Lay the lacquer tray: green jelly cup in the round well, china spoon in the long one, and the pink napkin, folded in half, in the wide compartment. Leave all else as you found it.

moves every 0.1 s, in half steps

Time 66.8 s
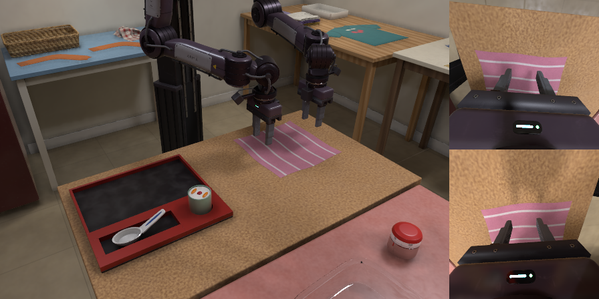C533 R524646497500600501448500585052e445580535 L566645524500600500552500414052e533576605

R496526503 L497526505
R495542502 L499544506
R494552504 L499554506
R496548504 L497548505
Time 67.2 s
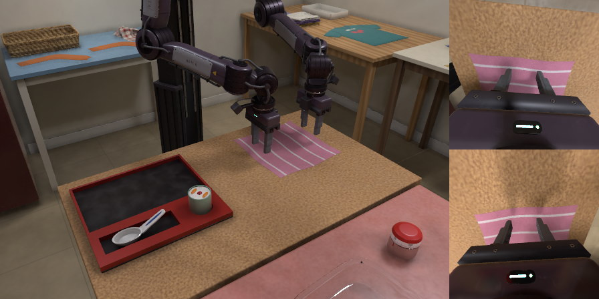C533 R523655497500600501448499585052e443580529 L566654524500600500552500414052e535575604

R496536503498500499500 L497534505
R499524502 L498524504
R499518502 L500518504
L499510502
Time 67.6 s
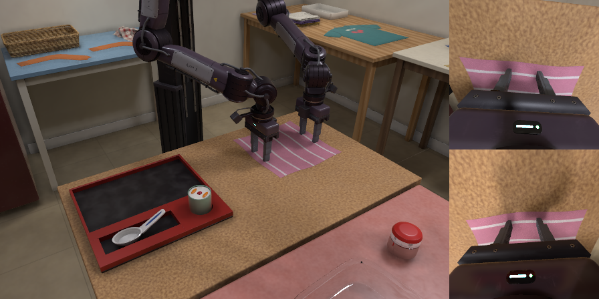C533 R523660497500600500448500585052e443579525 L566660525500600500552500415052e537574603

R498508504
hold
R498508504500500500490 L499506502500500500490
R498508504500500500490 L498506504499500502490
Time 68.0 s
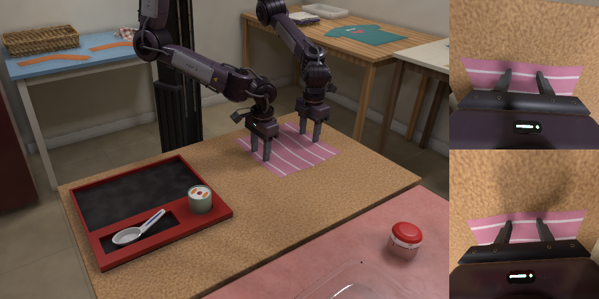C533 R523660497500600500448500585052e443579525 L566660525501600500552500415052e537574603

R498508504500500500490 L499506502499500502490
hold
R497508501500500500490 L498508504500500500490
R497508501500500500490 L498508504500500500490
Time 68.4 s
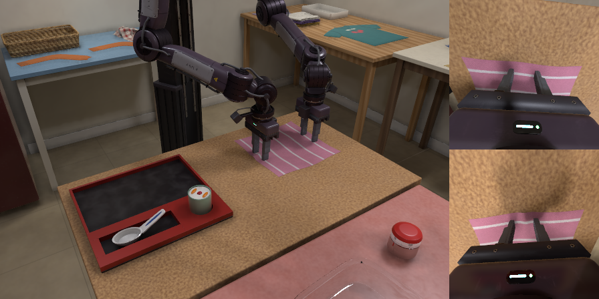C533 R523660498500600500448500585034e443580525 L566660525500600500552500415043e537574602

R497508501500500500490 L498506504500500500490
R497508501500500500490 L498506504500500500490
R497508501500500500490
R496508503500500500490
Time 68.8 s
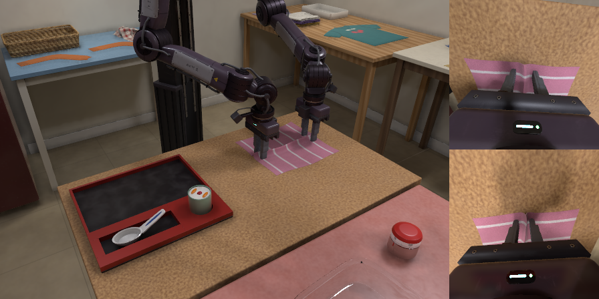C533 R523660498500600500448500585016e443580525 L566660525500600500552500415034e537574603

R496508503500500500490 L498506504500500500490
R497508501500500500492 L498506504500500500490
R497508501500500500494 L498506504500500500490
L499506502499500502490
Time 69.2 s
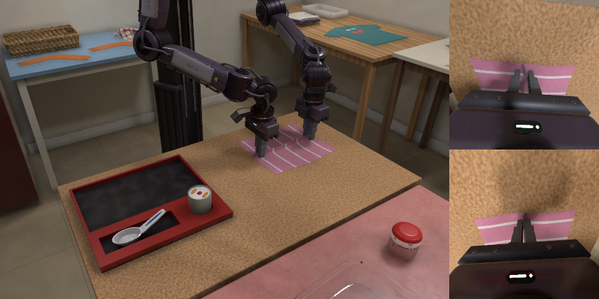C533 R523660498500600500448500585005e443580525 L566660525501600500552500415015e537574603

L499506502499500502492
L499508502500500500492
hold
L498506504500500500495
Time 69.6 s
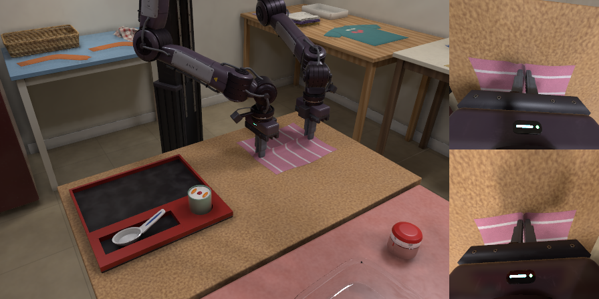C533 R523660498500600500448500585005e443580525 L566660525500600500552500415002e537574603

hold
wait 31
R498506499 L498504504
R498500499 L498500504
R498494499 L498494504
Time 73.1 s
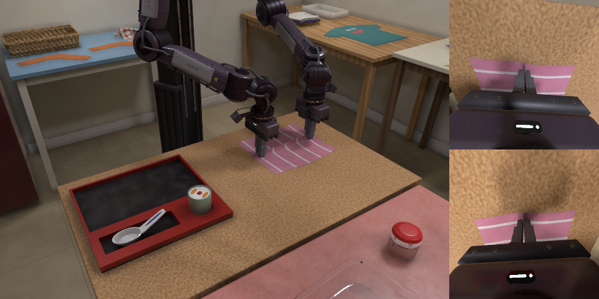C533 R523660498500600500448500585004e443580525 L566660525500600500552499415002e537574603

R497488501500500500495 L498486504
R496486503 L498484504
hold
R500496504
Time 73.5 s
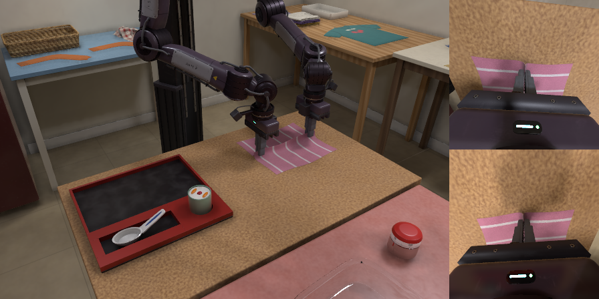C533 R522658497500600500448500585002e443580527 L566658525500600500552500415002e536575604

hold
hold
hold
L499498502
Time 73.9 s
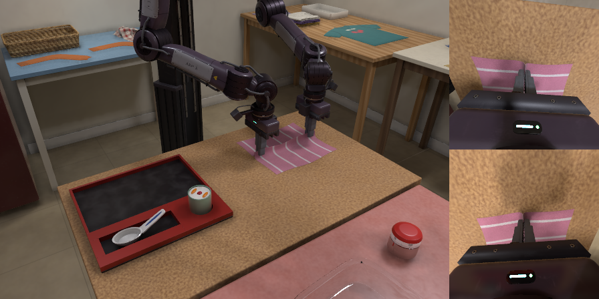C533 R523658498500600500448500585002e443580527 L566658525500600500552500415002e536575604

hold
hold
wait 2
R501482498497496496500 L498482504498498499500
R503462495494492495500 L497460505496494496500
